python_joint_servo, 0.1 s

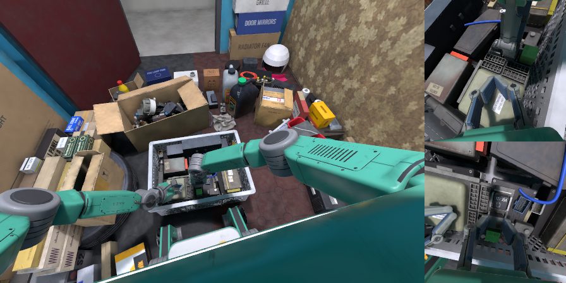R joints 46 -1 71 48 64 46 71, 402 -21 185, 1 8 -100, -10 -99 -8, 26. L joints 47 15 53 59 110 -13 -38, 411 64 184, 33 -60 -73, -88 -48 -1, 0. Torso joints 36. Base. Head -15 57. Camera 106 -18 1027, 52 -14 -84, -25 -97 0
right.servo_j([0.800, -0.009, 1.239, 0.832, 1.113, 0.802, 1.240])
right.gripper.move(0.026)
left.servo_j([0.820, 0.256, 0.931, 1.036, 1.912, -0.232, -0.670])
left.gripper.move(0.000)
torso.move(0.036)
base.move(0.000, 0.000, 0.000)
head.move(-0.257, 1.000)

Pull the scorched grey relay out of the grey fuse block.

right.servo_j([0.799, -0.083, 1.219, 0.746, 1.116, 0.880, 1.247])
right.gripper.move(0.000)
left.servo_j([0.793, 0.240, 0.937, 0.991, 1.876, -0.211, -0.638])
torso.move(0.035)
